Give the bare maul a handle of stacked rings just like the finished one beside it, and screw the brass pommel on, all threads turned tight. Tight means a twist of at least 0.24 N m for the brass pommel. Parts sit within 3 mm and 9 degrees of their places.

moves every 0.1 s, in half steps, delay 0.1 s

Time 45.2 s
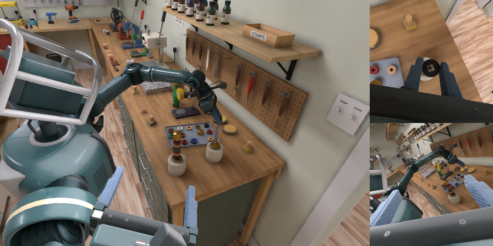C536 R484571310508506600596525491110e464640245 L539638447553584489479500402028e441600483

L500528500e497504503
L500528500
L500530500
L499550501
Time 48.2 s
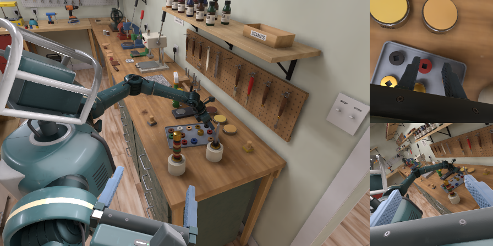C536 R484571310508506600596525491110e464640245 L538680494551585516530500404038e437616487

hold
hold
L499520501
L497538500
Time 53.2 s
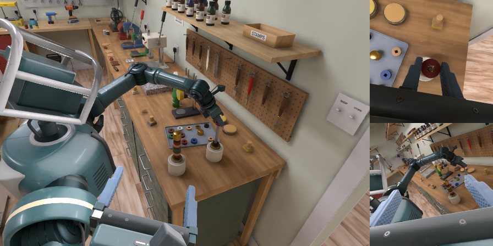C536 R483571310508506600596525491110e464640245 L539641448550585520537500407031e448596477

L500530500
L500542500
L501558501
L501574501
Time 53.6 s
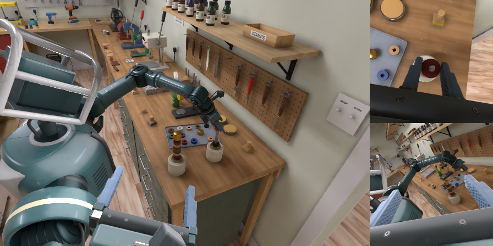C536 R483571310508506600596525491110e464640245 L539649448550585520537500407031e448599477

L501578501e504526502
L500570500
L500558500
L500538500
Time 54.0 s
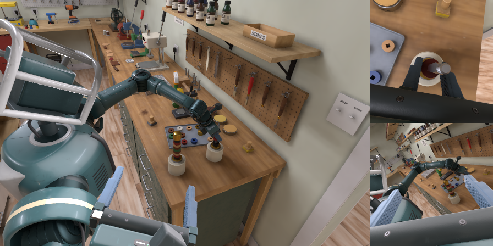C536 R484571310508506600596525491110e464640245 L539664448550585520537500407031e449605478

L500520500500500500510
L500506500
hold
hold
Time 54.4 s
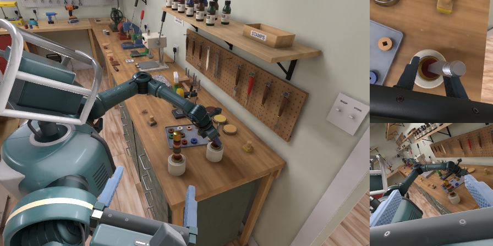C536 R484571310508506600596525491110e464640245 L539668448550585520537500407041e450608478

L500500500
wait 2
L478492494
L453484495
L437494527500502500500
L435512562500504503500
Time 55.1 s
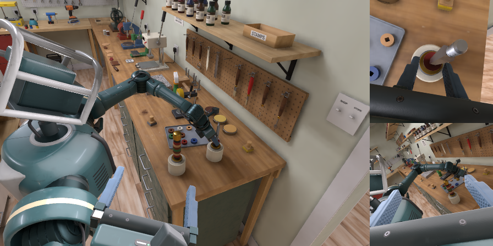C536 R484571310508506600596526491110e464640245 L534667447550584520536500407041e447607480

L437524585498506504500
L446526591497506503500e418512545
L454526594499506501500e421510536
L458526595500504503500e426512530
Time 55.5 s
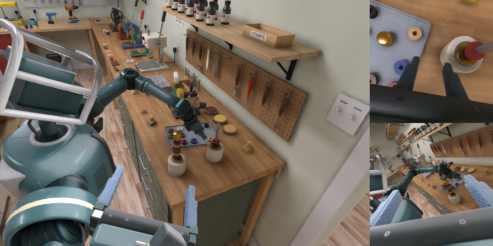C536 R484571310508506600596525491110e464640245 L521670463549585517533500406041e430609490

L462528600500504503500e433514523
L468526600500506503500e442512517
L468526603e450508512
L472524598499504501500
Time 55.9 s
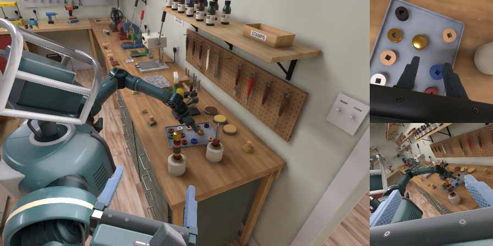C536 R484571310508506600596525491110e464640245 L513676484548586515529500404041e416612495

L477520583499504501500
L483516560
L492508532500502500500
L497502511
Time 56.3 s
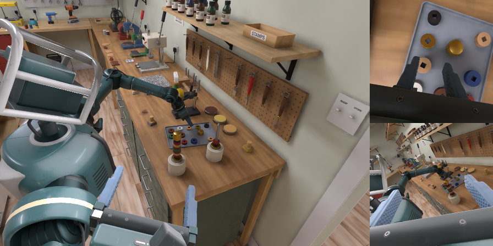C536 R483571310508506600596525491110e464640245 L508680501548587513527500404041e409613497

hold
L500500500
L500504500
L500520500
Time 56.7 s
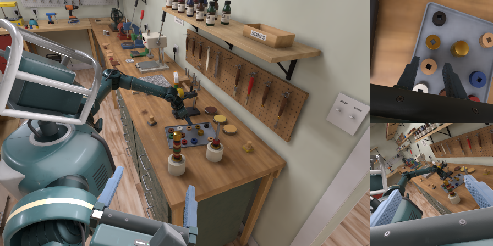C536 R483571310508506600596525491110e464640245 L508681503548587513526500404041e409614497

L503536500
L503544500
L501542501
L500530500
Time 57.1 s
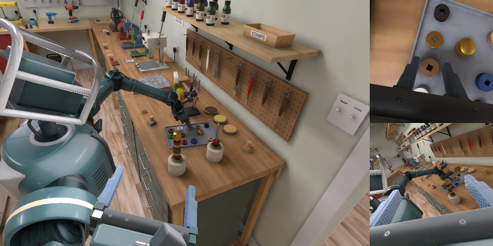C536 R484571310508506600596525491110e464640245 L508688503548587513526500404041e410615497

L500516500
hold
L500502500
L500500500500500500487
hold
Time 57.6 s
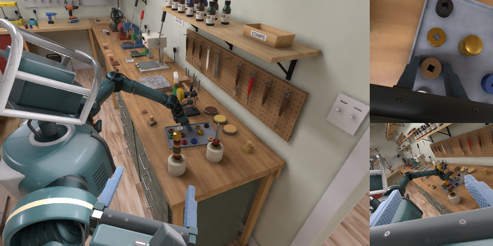C536 R483571310508506600596525491110e464640245 L508691503548587513526500404041e411617496

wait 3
L500500500500500500494
hold
hold
L500476497
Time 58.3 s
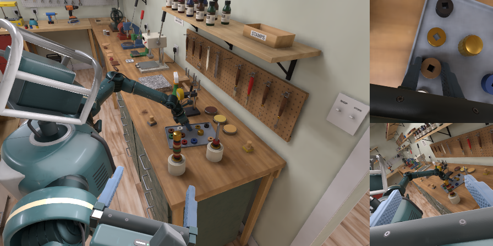C536 R484571310508506600596525491110e464640245 L508691503548587513526500404033e411617496

L503452492500498500500
L509436469500494500500
L515434444501492501500
L521432427501490501500e523474495
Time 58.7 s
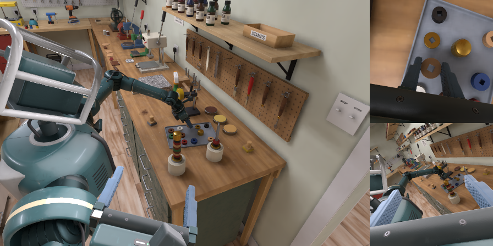C536 R483571310508506600596525491110e464640245 L509683500548587514528500404033e410615497

L521438424500488500500e534474492
L523438423500488500500e540474490
L523440423500488500500e547472485
L523440420499488501500
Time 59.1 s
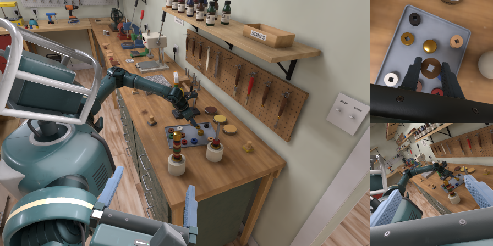C536 R483571310508506600596525491110e464640245 L513669485546587518536500407033e417609495

L523438420499488501500
L523438423500488500500
L524440424500488500500
L527440424500488500500
